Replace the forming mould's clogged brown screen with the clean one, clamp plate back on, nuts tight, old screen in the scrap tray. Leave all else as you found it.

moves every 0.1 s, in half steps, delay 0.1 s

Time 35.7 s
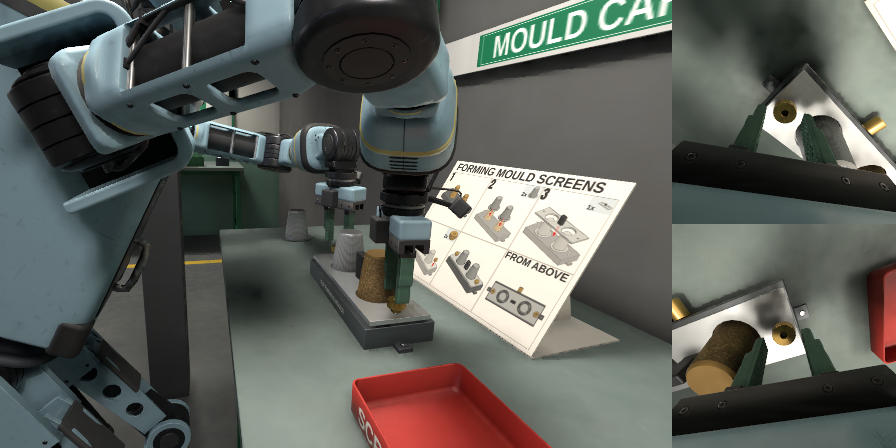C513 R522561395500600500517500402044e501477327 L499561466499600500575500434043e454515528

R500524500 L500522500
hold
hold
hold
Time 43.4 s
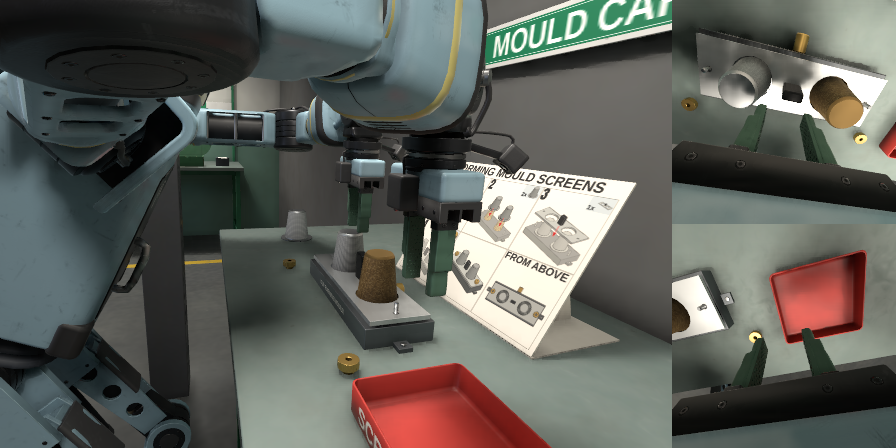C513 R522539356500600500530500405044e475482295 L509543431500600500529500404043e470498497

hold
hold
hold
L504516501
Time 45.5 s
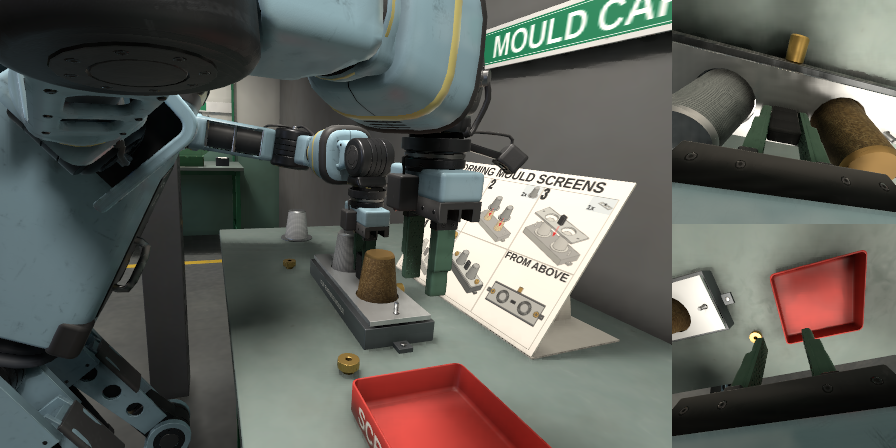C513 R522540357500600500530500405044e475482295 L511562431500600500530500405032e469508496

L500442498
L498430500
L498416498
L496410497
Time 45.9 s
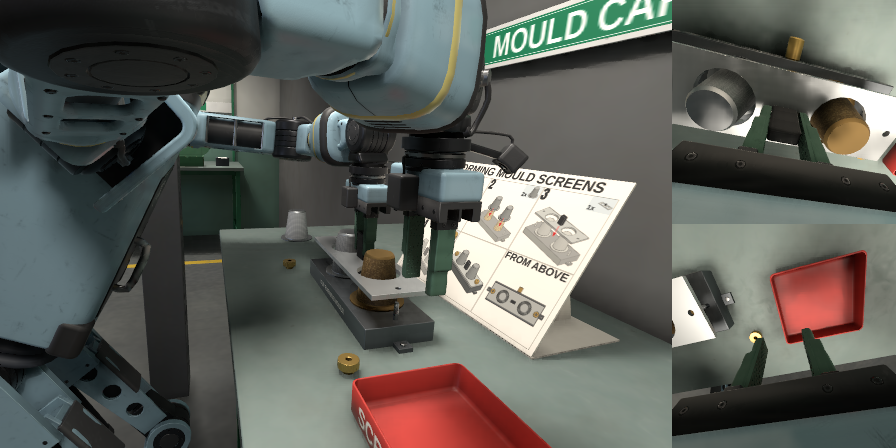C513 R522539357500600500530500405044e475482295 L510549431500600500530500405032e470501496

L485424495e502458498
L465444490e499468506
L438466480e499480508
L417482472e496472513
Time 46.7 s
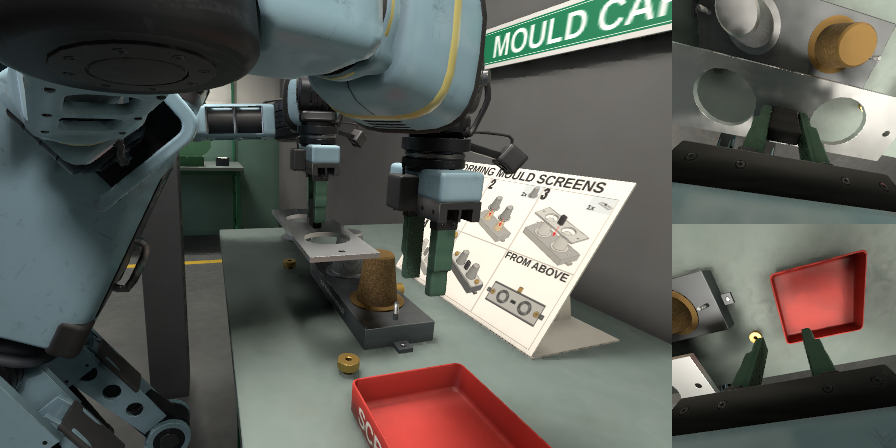C513 R522540357500600500530500405044e475482295 L483539422500600500530500405032e470493497

L465568488e500536498
L485586495e498546500
L496594499e498550502
L498594500e496552499
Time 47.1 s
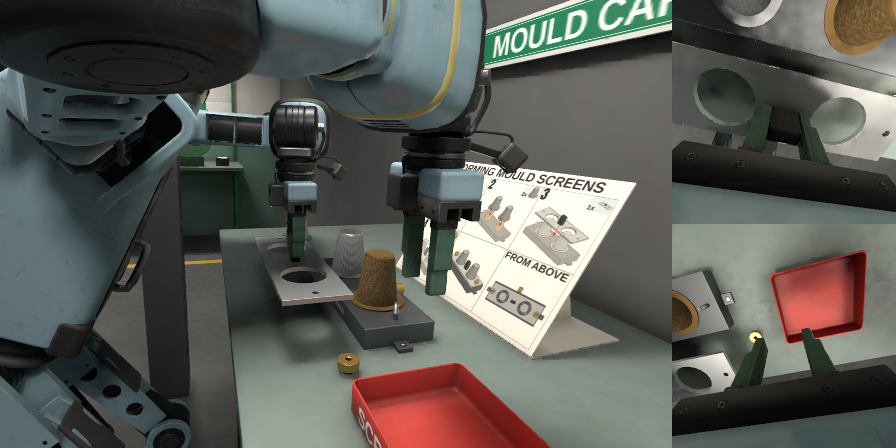C513 R522540357500600500530500405044e475482295 L479560420500600500530500405032e469503497

L500582500e494554499
L502560500e492546499
L500542500
L500524500
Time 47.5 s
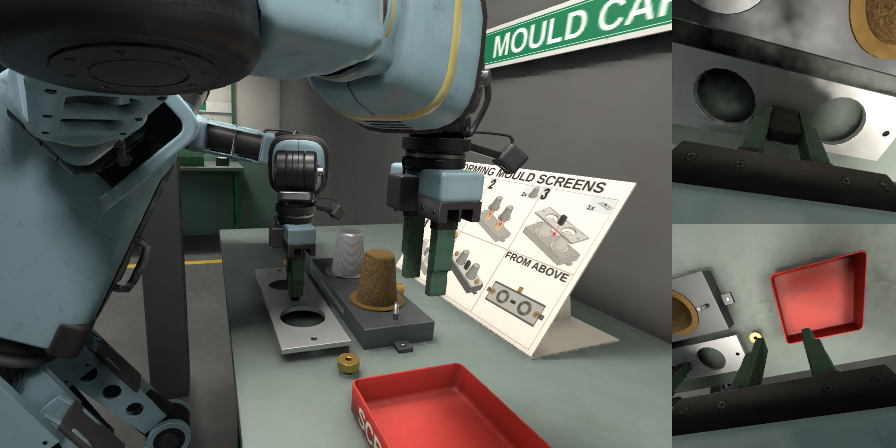C513 R522539357500600500530500405044e475482295 L479572420500600500530500405032e468513496

L500510500
hold
hold
L500496500
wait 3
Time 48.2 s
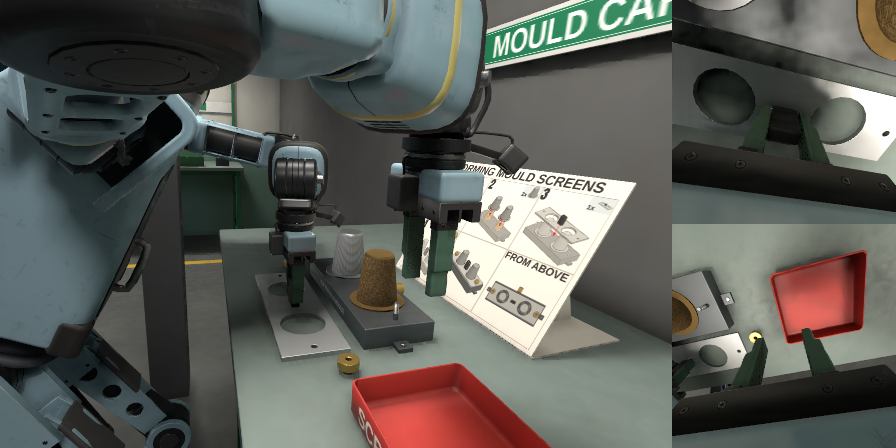C513 R522539357500600500530500405044e475482295 L479573420500600500530500405032e468514496

R500500500500500500538 L500500500500500500540
L500500500500500500540
L500500500500500500540
L500500500500500500540
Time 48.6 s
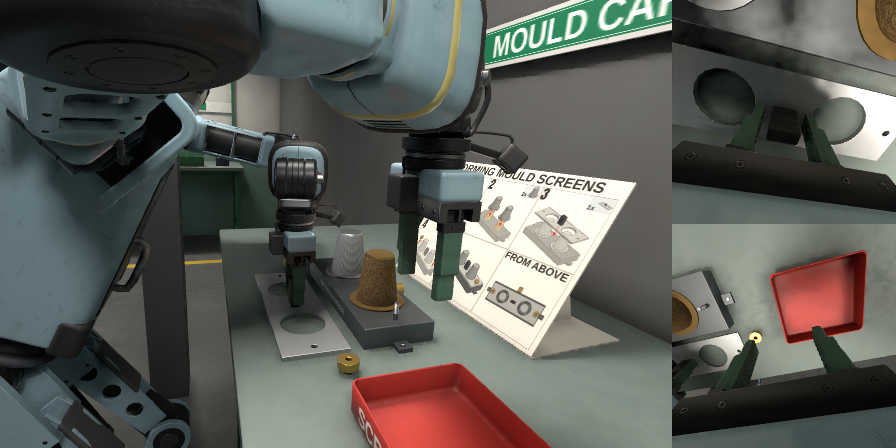C513 R522540357500600500530500405082e475482295 L479573420500600500530500405062e468514496

L500500500500500500530
hold
hold
hold
R499500504 L500492500
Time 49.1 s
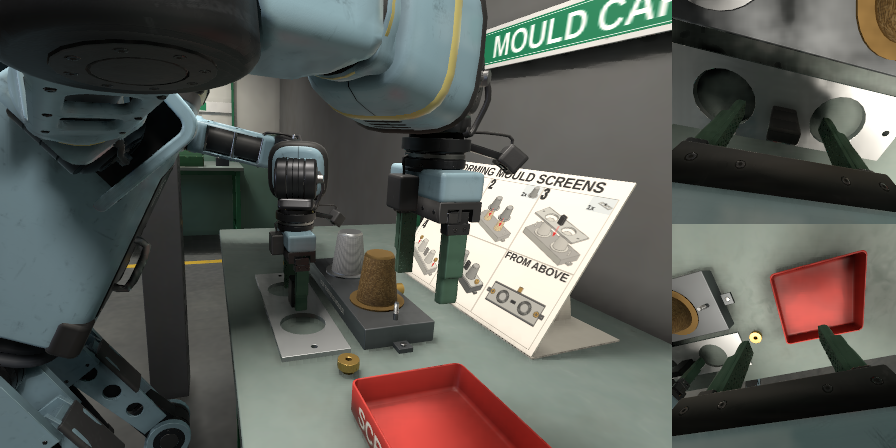C513 R522540357500600500530500405082e475482295 L479573420500600500530500405092e468514496

R497500516 L498472500
R497500532 L497450504
R496500550 L498432512
R493500564 L496430526500498498500
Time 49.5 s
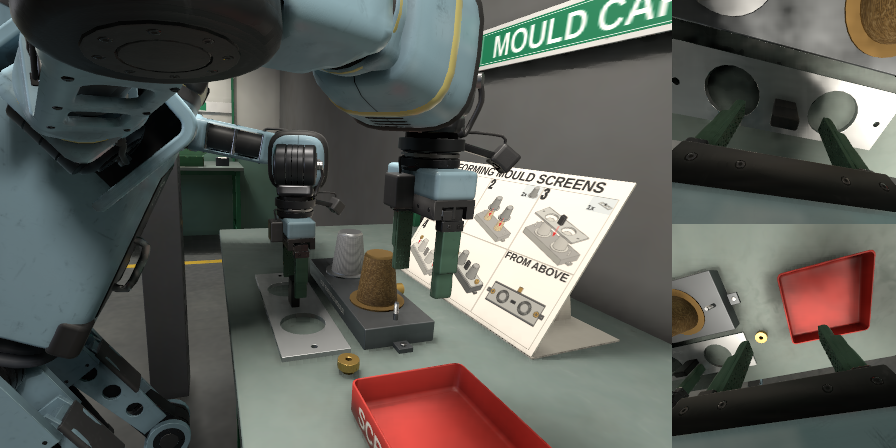C513 R521540365500600499530500405082e479478299 L478561421500600500530500405092e468509498

R492500572 L492452547503496496500
R492502574 L491474569503494494500e485478564
R493502576 L489484591503492492500e476478585
R494502574 L487488603503490492500
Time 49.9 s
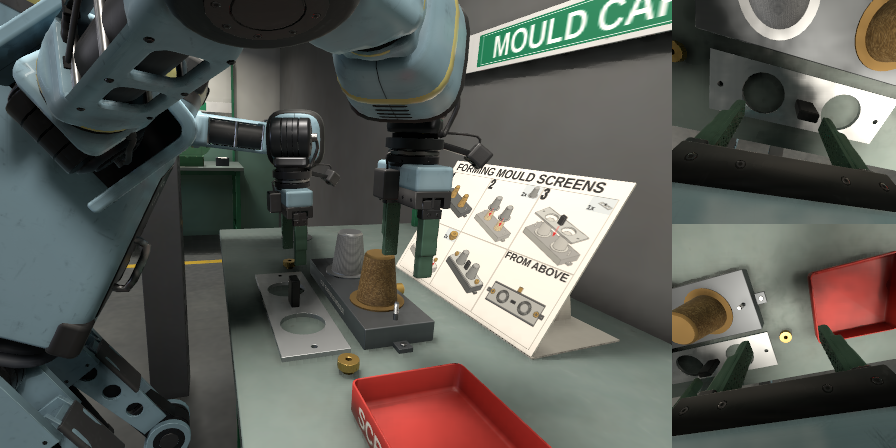C513 R519540381500600499530499405082e488471310 L476555438505600502535500406092e465503511

R492500576502498500500 L486490609503490492500
R492500574 L486490607503490492500
R492502574e533486560 L484490607505492493500
R494502574e532490564 L486488607505492493500
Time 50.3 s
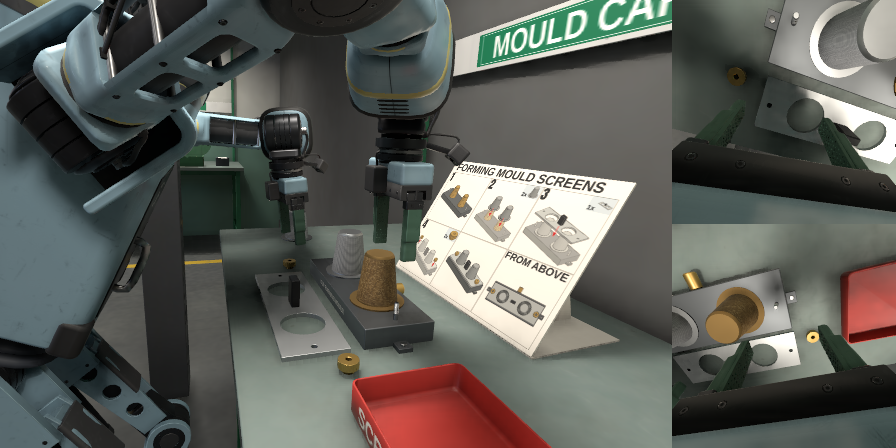C513 R518540395500600500531500405082e495467324 L473553459510599504541500409092e454502532

R494502574e528490563 L486488609505490493500
R493506568e524494561 L484490607503490492500
R495516554e522506550 L484488607505490493500
R496526538e520522536 L486488607505490493500
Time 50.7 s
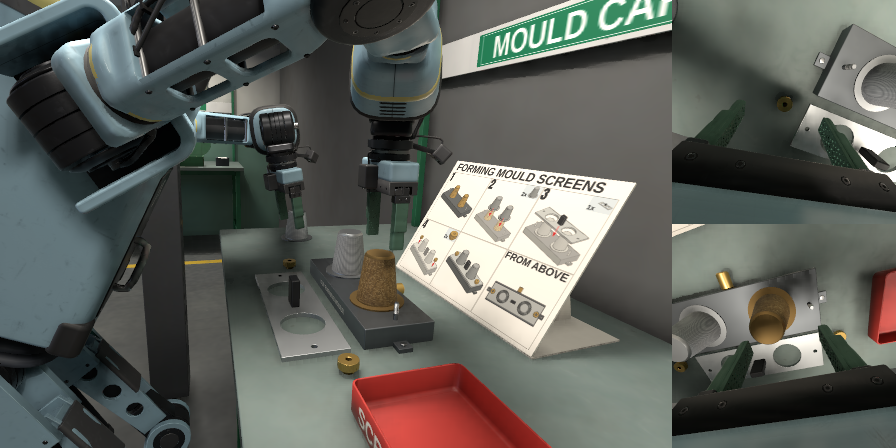C513 R516543411500600500531500405082e501466337 L469550485516598509548500412092e435499550

R499536520e517532517 L487490605505490493500
R499544508e514532512 L484488607505490493500
R500548502e511526508 L484488609505492493500
R500548500 L484490609505492493500
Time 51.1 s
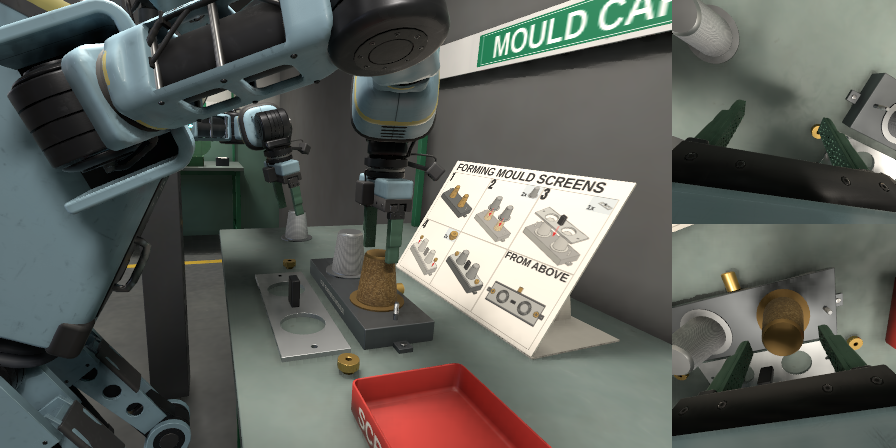C513 R516551413500600500531500405082e504473340 L467548506521597512553500415092e411497562

R500538500 L484488607505490493500
R500526500 L485490605505490493500
R500512500 L484488607507490493500
L486490597507492495500
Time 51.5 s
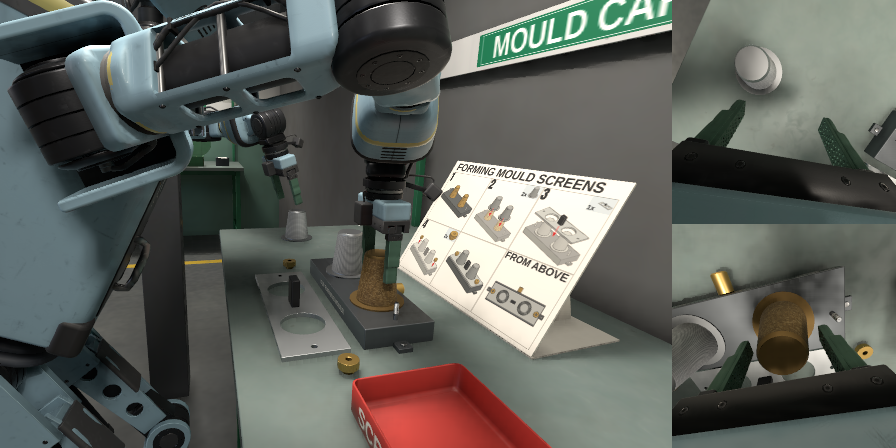C513 R516557413500600500531500405082e505475341 L463546532525595519560500420092e388497565

L490492575505494495500
L494494550503494496500
L496498522
hold
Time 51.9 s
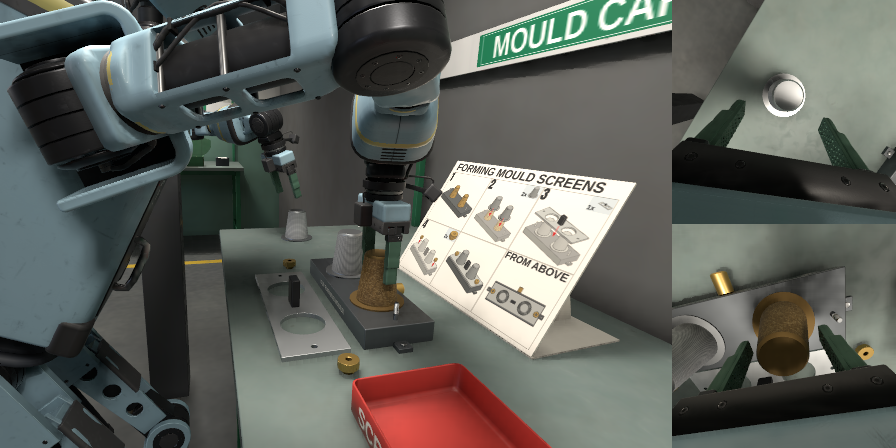C513 R516557413500600500531500405082e505475341 L462545541527594521562500422092e379496565

hold
hold
hold
R500500500500498500472
hold
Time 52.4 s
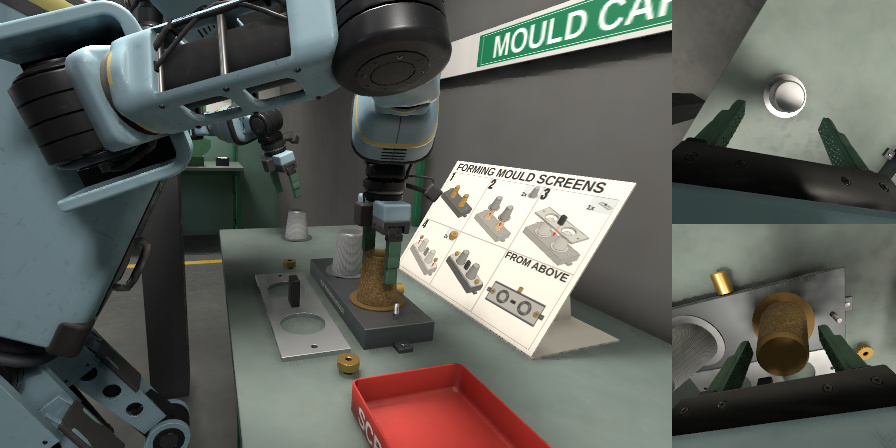C513 R516557413500600500532500405072e505475341 L462545540527594521562500422092e379496565

hold
hold
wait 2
R500492500500500500493 L502504500
R500476500500500500504 L508514501
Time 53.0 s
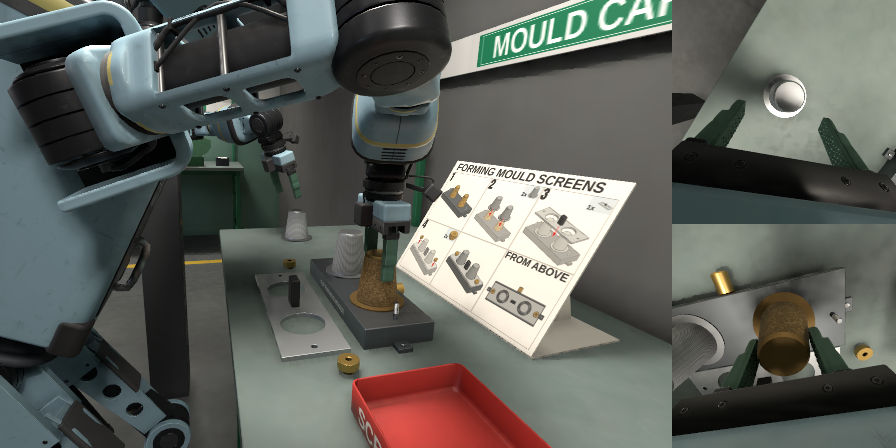C513 R516557413500600500532500405060e505475341 L462545540527594521562500422092e379497565

R500452500 L514526502
R500424500 L518538503
R500404500 L519546505
R498396500e481460491 L519552507
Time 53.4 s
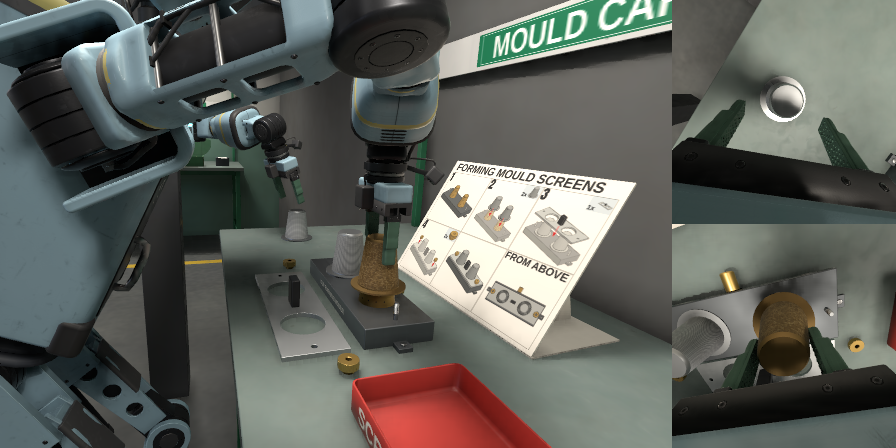C513 R516542413500600500532500405060e502468339 L465553541526594521562500422092e382498565

R499404496e482466489 L516550511
R502424486e482476485 L514548511e510504500
R505452468 L513544510
R510488441 L511532508
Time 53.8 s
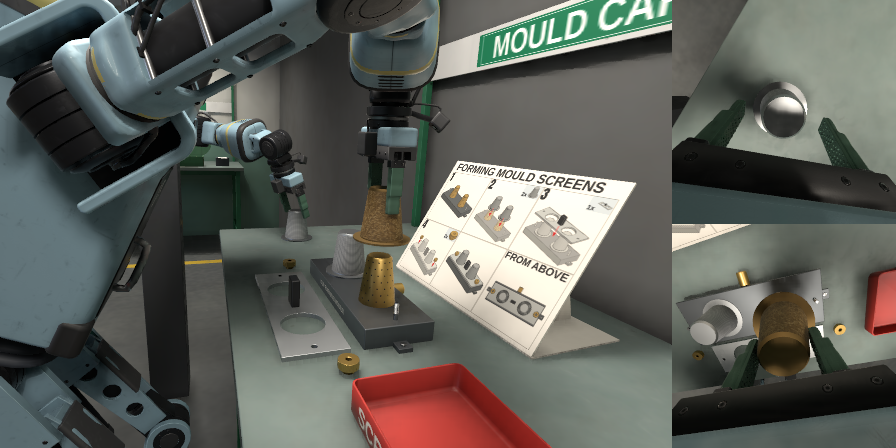C513 R517525409500600500532500405060e498462335 L469564543527594521562500422092e385500565

R514514415 L505522505
R514530401 L502510500
R515536399
R515536399
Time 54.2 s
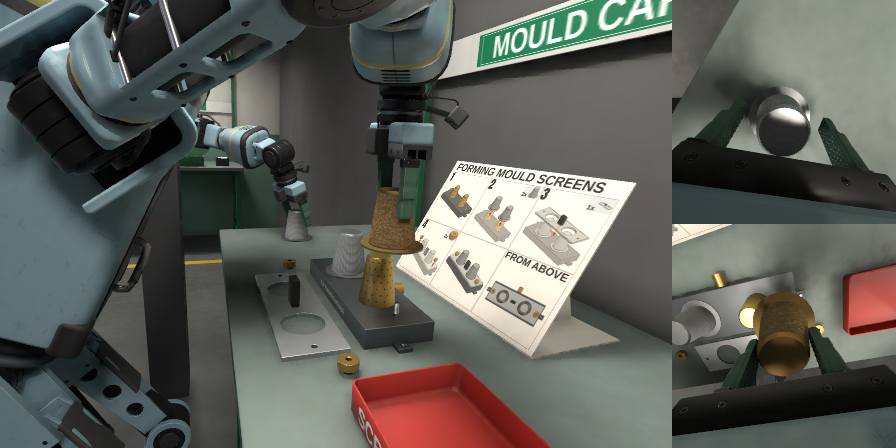C513 R519529392500600500532500405059e492469317 L469566544527594521562500422092e386501565

R515536399e459546426
R515538397e455552428
R517538395e452550435
R517538397
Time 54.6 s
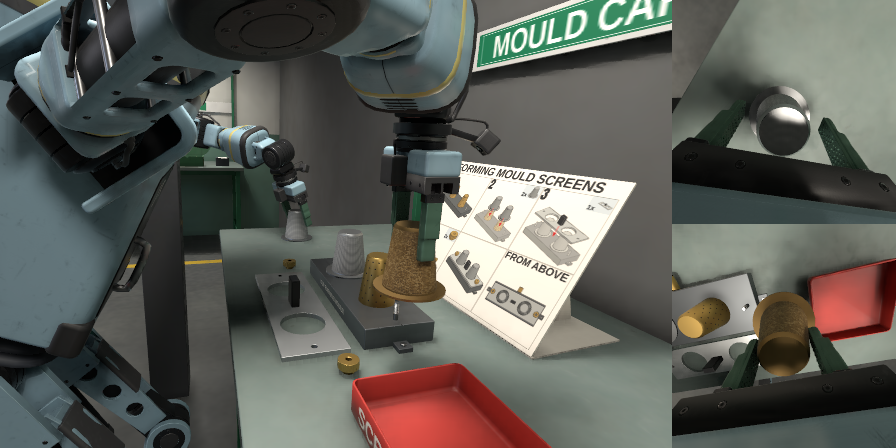C513 R523539367500600500532500405059e482479302 L469566544527594521562500422092e386501565

R515538397
R515538399
R513536409
R511530433
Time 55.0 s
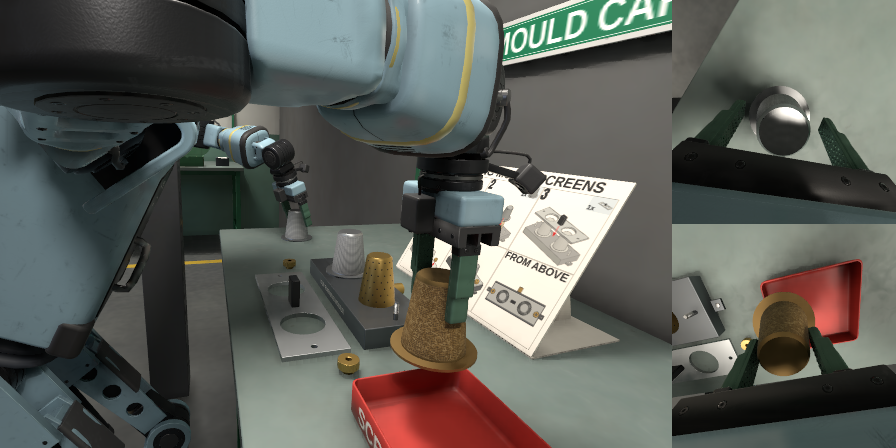C513 R526547345500600500532501405059e471488292 L469566544527594521562500422092e386501565

R507524459
R503512482
hold
hold
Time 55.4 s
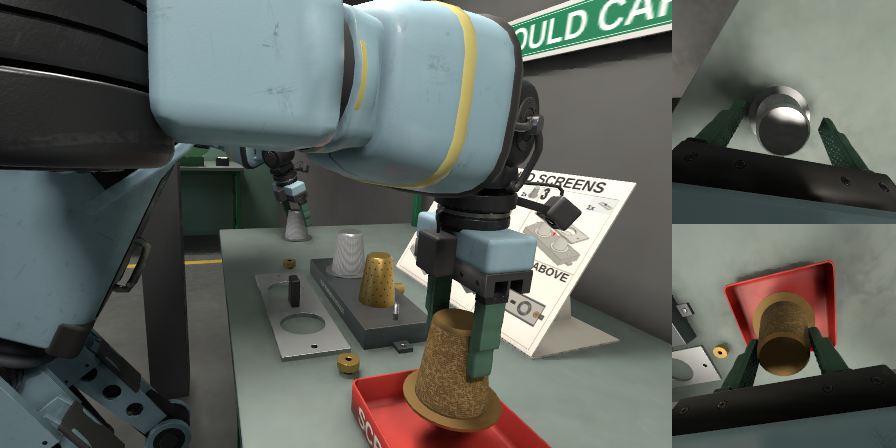C513 R527550340500600500532500405059e469491290 L469566544527594521562500422092e386501565

hold
L500500500500500500462
hold
hold
hold
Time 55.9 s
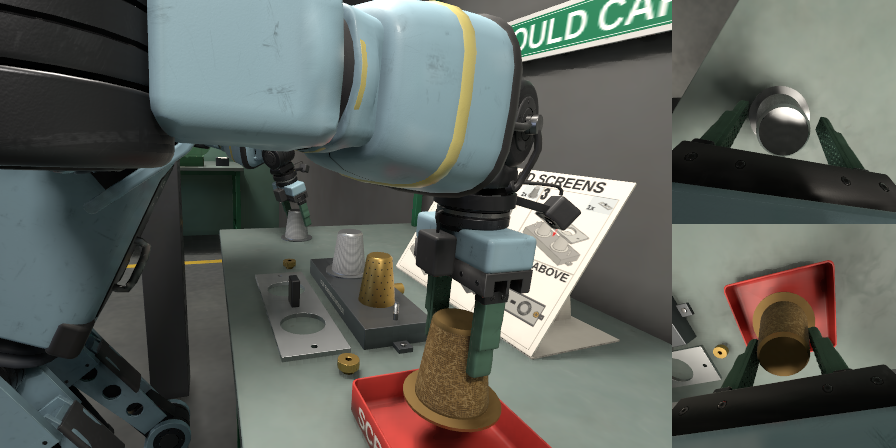C513 R527550340500600500532500405059e469491290 L469566544527594521562500422063e386501565

hold
hold
R500500500 L500498500
R500516500 L500480500500500500492
R500538500 L500454500
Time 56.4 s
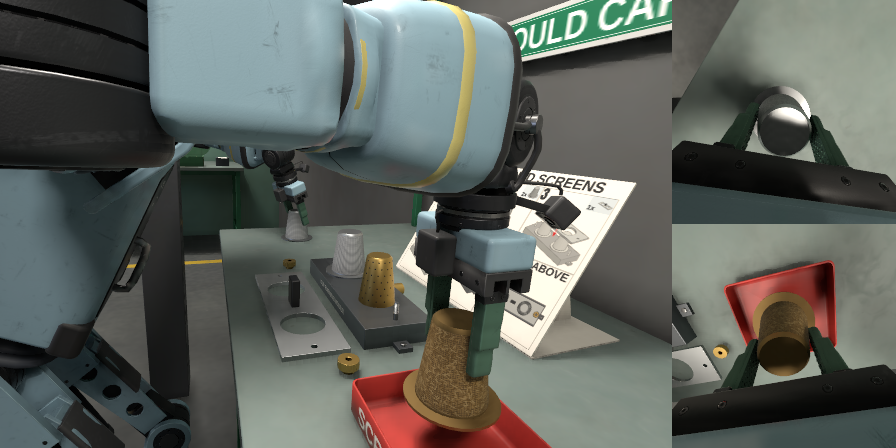C513 R527551340500600500532500405059e469491290 L469566544526594521562500422061e386501565

R500552500 L500426498
R500554500 L501406496
R500542500 L508406479500504500500
R500530498 L515422458500508500500
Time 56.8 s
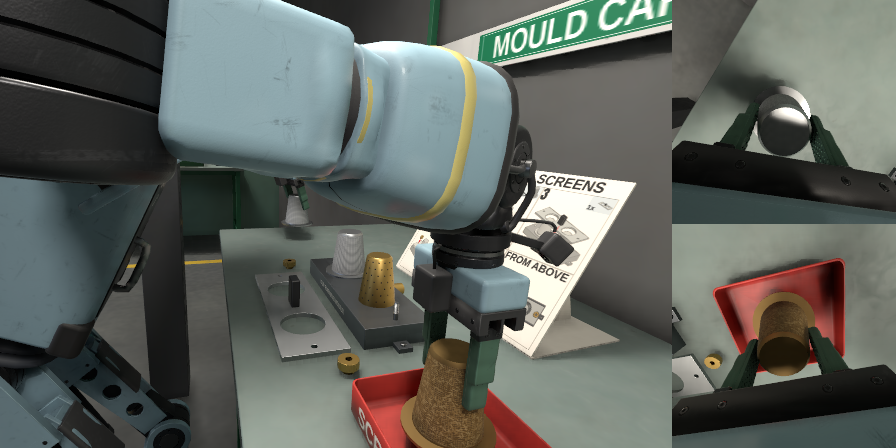C513 R527562340499600500532500405059e470492291 L470549543527594521562500421061e386497565

R500516498 L528444432500516500500
L535462409500524500500e578482493
R500500500 L539474397500526500500
L540480393500526500500
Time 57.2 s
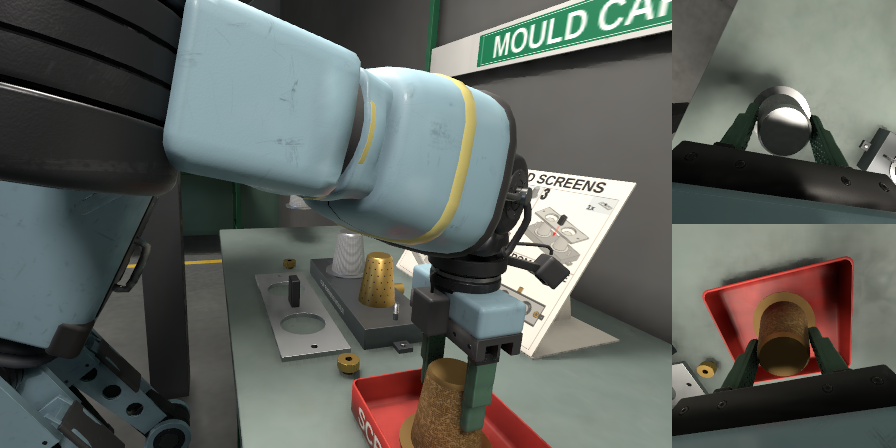C513 R527565340500600500532500405059e471492291 L476538527529594517551500414061e401494564

L540486393500526500500
L540486393500526500500
L538486395500524500500e594482461
L538484393500526500500
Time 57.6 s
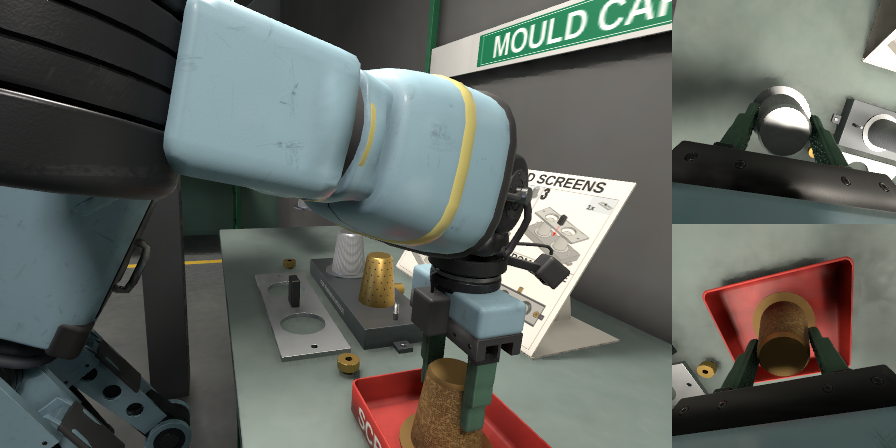C513 R527565340500600500532500405059e471492291 L485534501532594511531501405061e423491557

L538484393498526500500
L538488393498526500500
L538486395500526498500e579486438
L538484395500524498500e574484433
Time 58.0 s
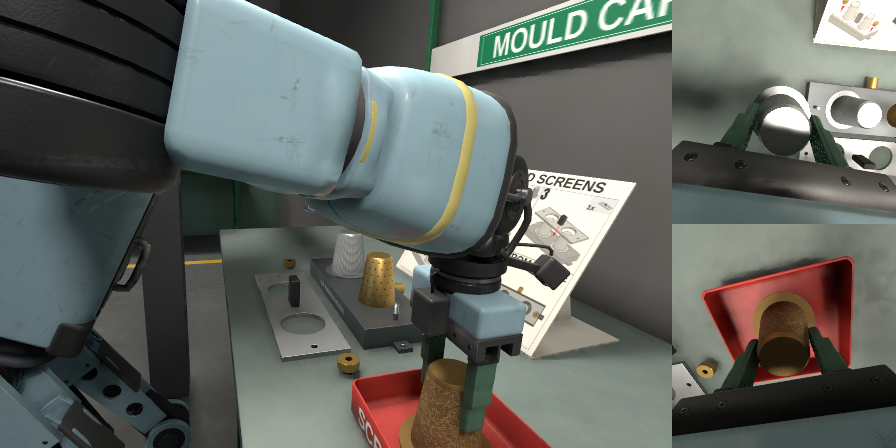C513 R527565340500600500532500405059e471492291 L494531478534594504512500401061e442489544

L538484393498524500500e569484428
L538484393498526500500
L537486397500526500500
L537486397500524500500
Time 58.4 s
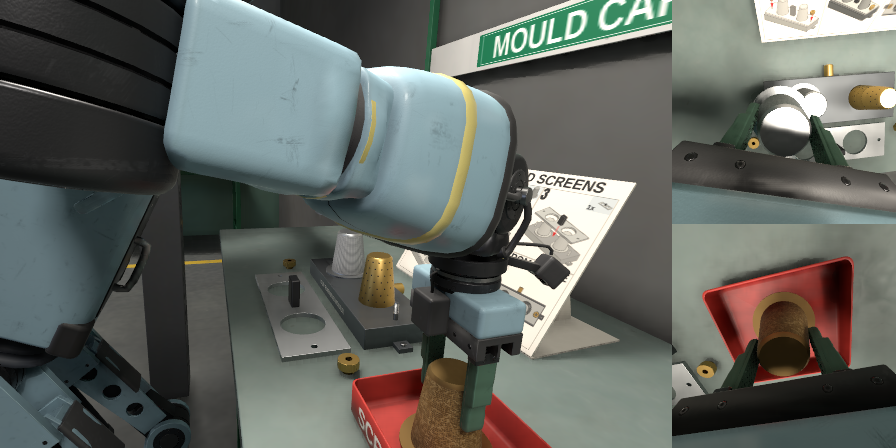C513 R527565340500600500532500405059e471492291 L501528458534594498495500400061e456486528

L538484395500524500500
L538484393500526498500e539486413
Re498504498 L536484392498526498500
L536486394498526500500
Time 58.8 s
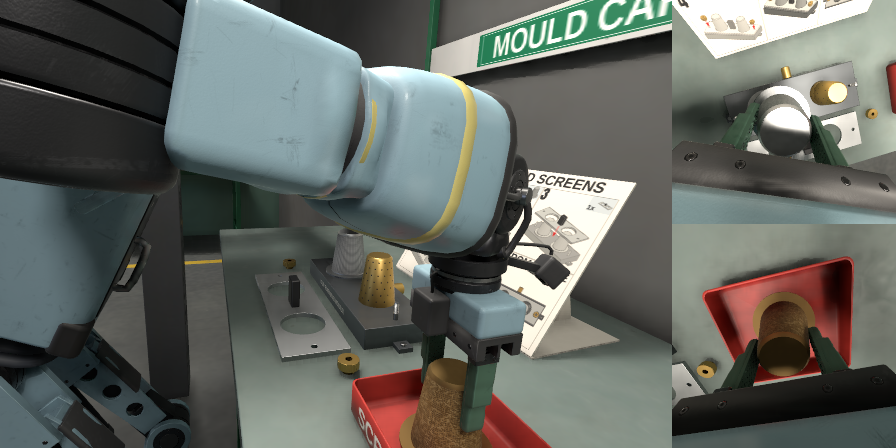C513 R527564340500600500532500405059e471492291 L510525435533594493477501403061e466484508

L534500402500528500500
L532512414500528498500e514504425
L522530439498522498500
L513536470498516498500
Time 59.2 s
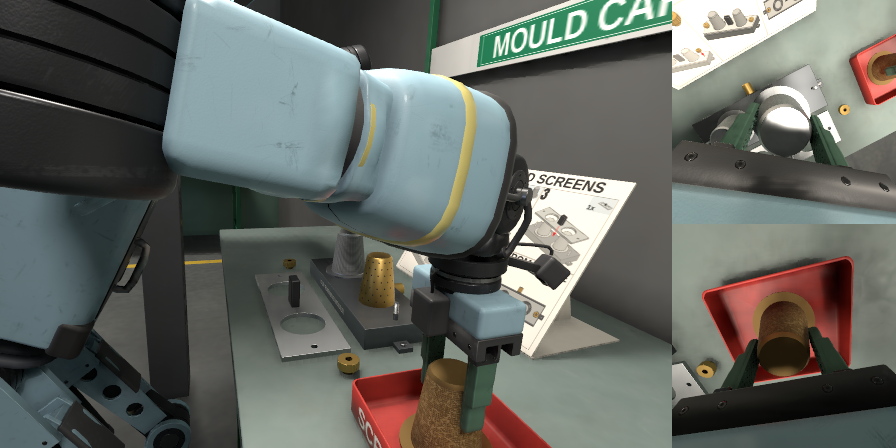C513 R527565340500600500532500405060e471491291 L517527413531594485456500410061e470485491

L506530491
L502510498500504500500
hold
L498500502500500500500
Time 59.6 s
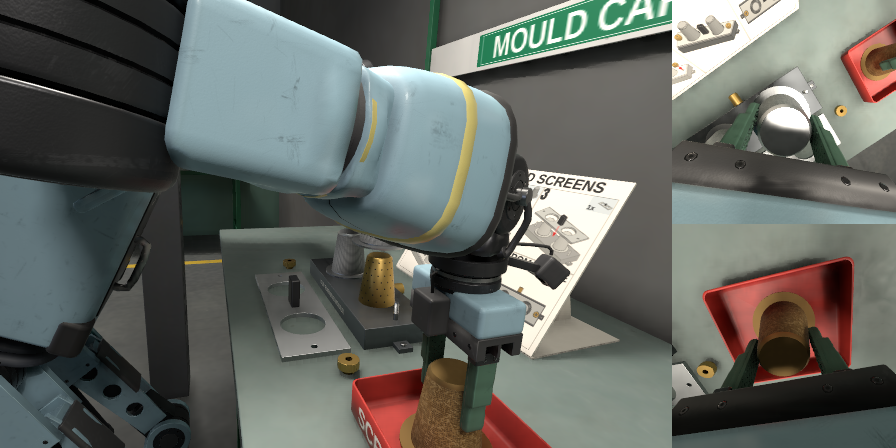C513 R527565340500600500532500405060e471491291 L518531412530594484452500412061e470488491

hold
R500500500500502500522
hold
hold
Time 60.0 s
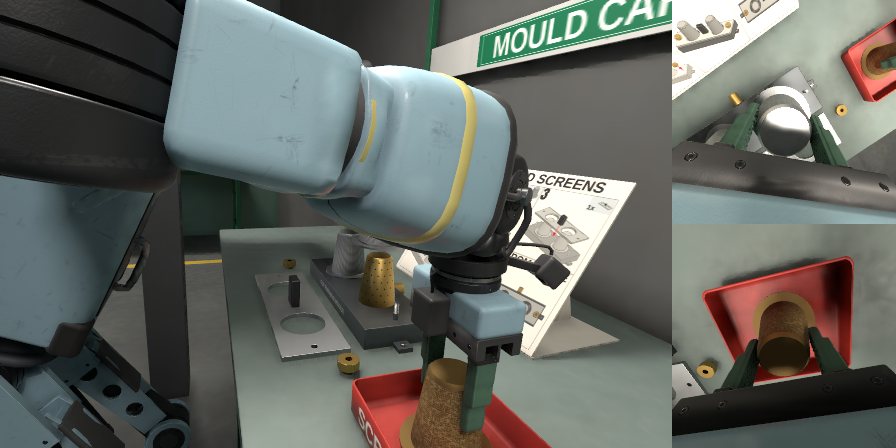C513 R527565340500600500531500405071e471491291 L517531412530594484453500412061e470488491

hold
R500498500
R500486500 L500516500
R500468502e493502493 L500536502
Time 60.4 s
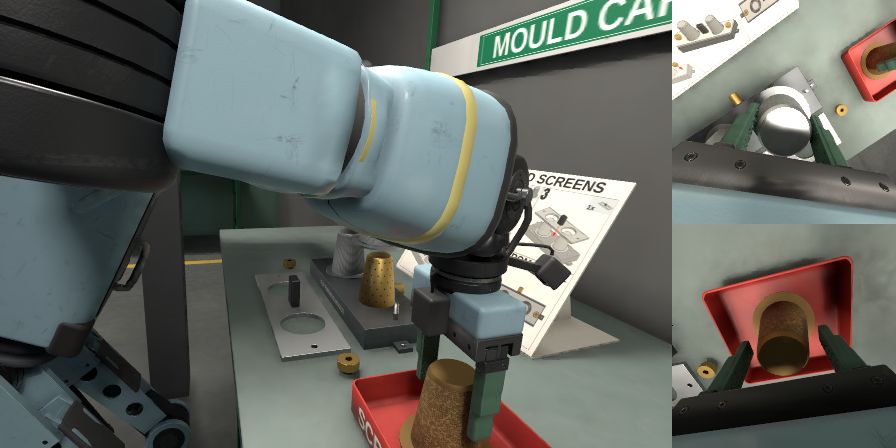C513 R527563340500600500531500405082e470491291 L517533412530594484453500412061e470489491

R499444504e495500495 L500558502
R497428506e494494497 L500572502
R492430521 L500574502
R488442537 L500570500
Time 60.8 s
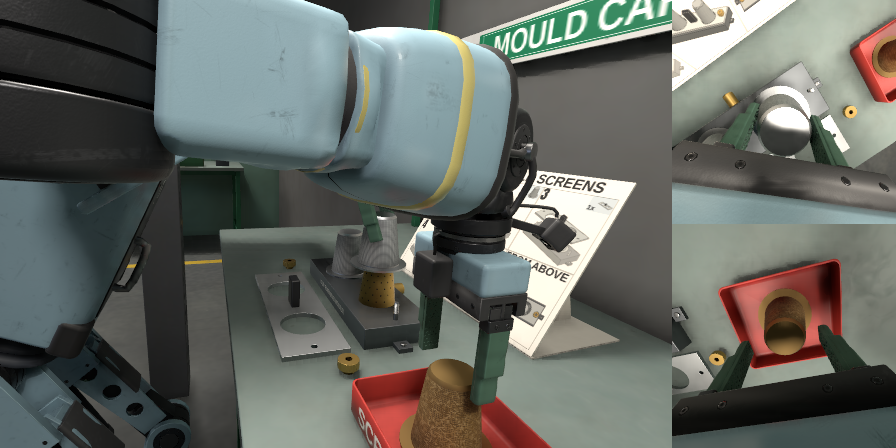C513 R527550342500600500531500405082e469490290 L517547412530594484453500412061e470497492

R483452552 L502554500
R479460563500502500500 L500538500e500514498
R480468558 L500526500
R487478540 L500522500
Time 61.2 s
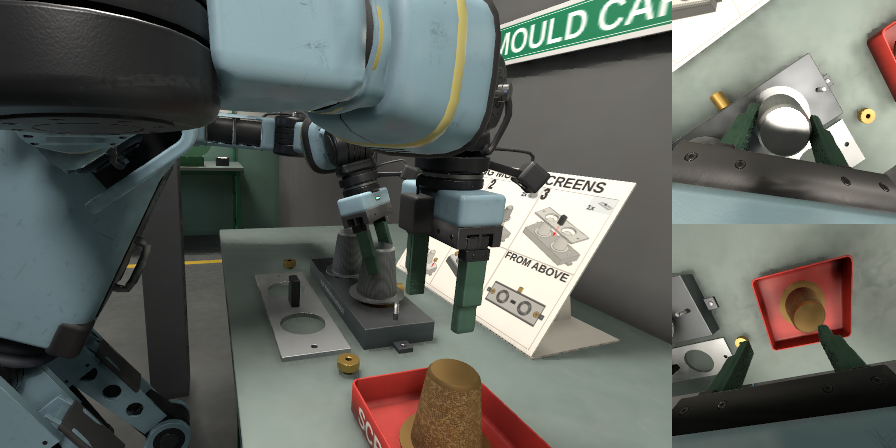C513 R523542353500600500530500405082e474485294 L517556412530594484453500412061e470501492

R492488521 L500516500
hold
hold
hold
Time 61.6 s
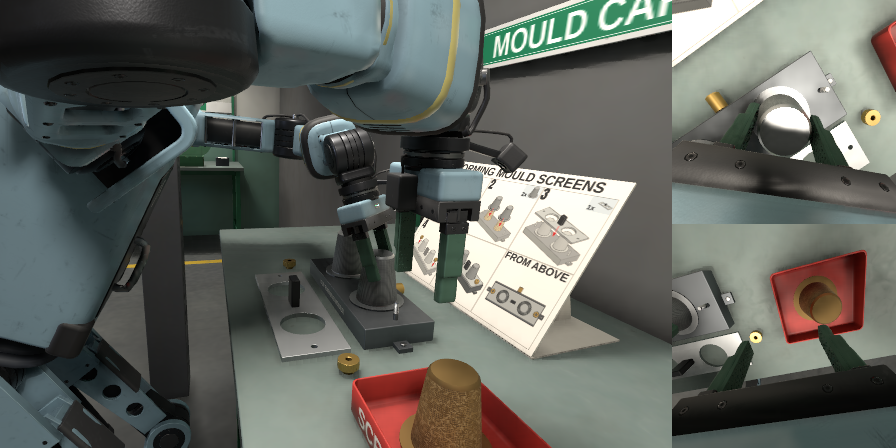C513 R522539357500600500530500405082e475483295 L518558412530594483452500412061e470502492

hold
L500500500500500500500
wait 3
L500500500500500500521
hold
hold
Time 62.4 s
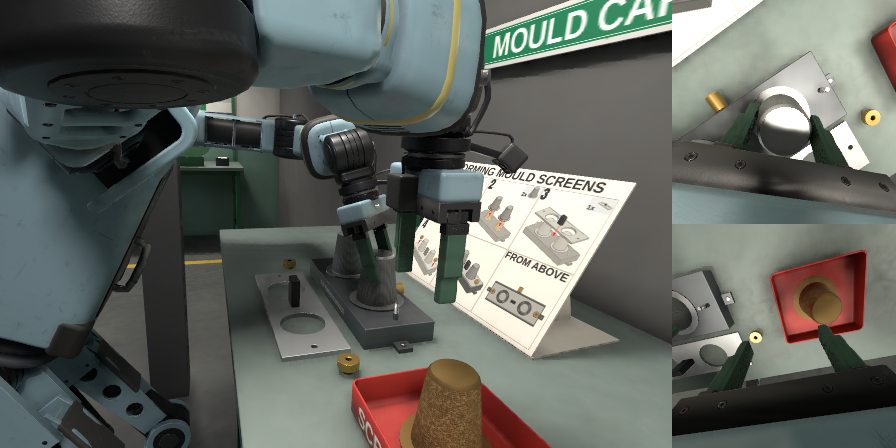C513 R522539357500600500530500405082e475484295 L518558412531594483452500412069e470502492

hold
hold
L495490503
L488472508
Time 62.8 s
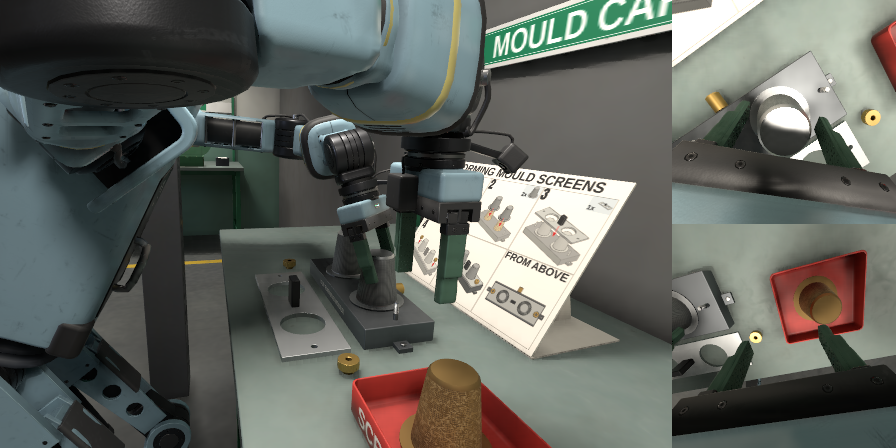C513 R522539357500600500530500405082e475484295 L517558412530594483452500412082e470502492

L482450511
L476430510502500502500
L476436510502498502500
L479458507502494502500
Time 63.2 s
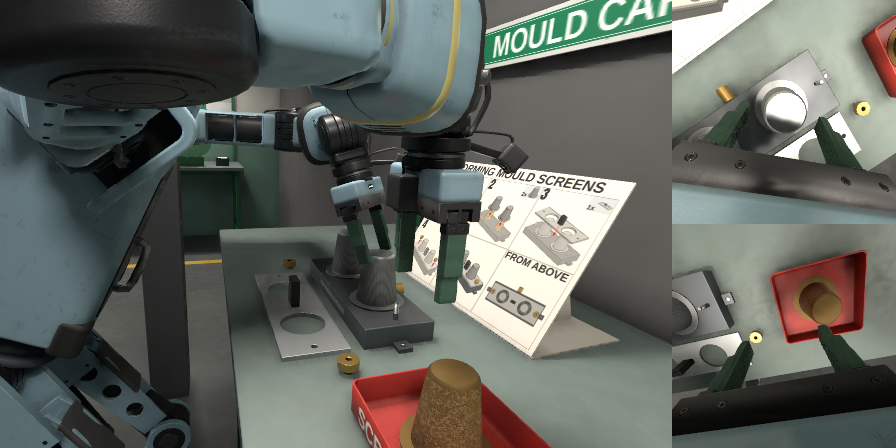C513 R522539357500600500530500405082e475484295 L513546414530594484453500412082e470495496

L475480506503488505500
L467492505503482507500e501484496
L458498507504476511500e501488494
R500500500 L450502508504472513500e501492494
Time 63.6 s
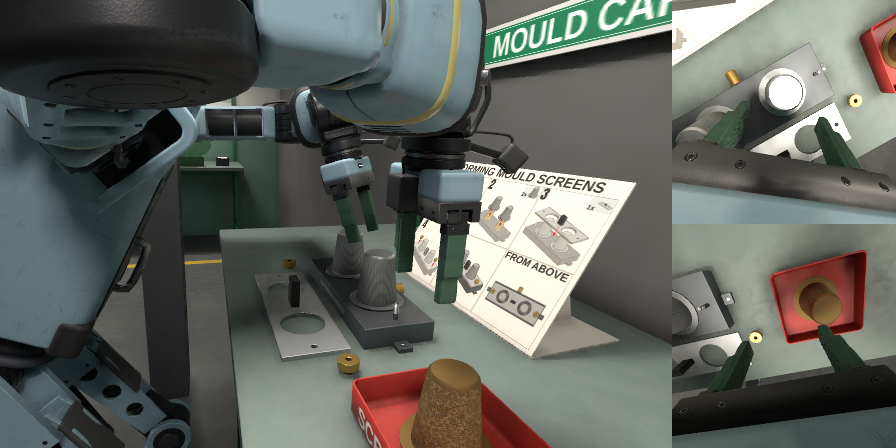C513 R522539357500600500530500405082e475484295 L507542416528595489463500407082e470492496

L444502509504470513500e501496494
L438504510504468513500e500500498
L436504510502468514500
L440506508502468514500
